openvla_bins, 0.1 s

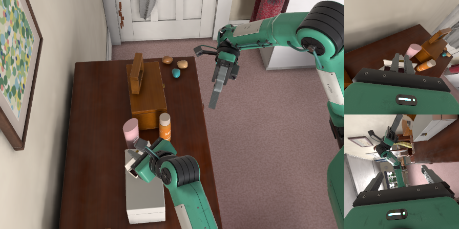R 125 -53 1076, -29 88 -37, -3 38 93, 110. L -102 100 1027, -58 -17 80, 66 -67 34, 15. Camera 2246, 1 -58 -81

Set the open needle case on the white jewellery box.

128 128 128 128 128 128 255 126 134 131 122 121 123 0
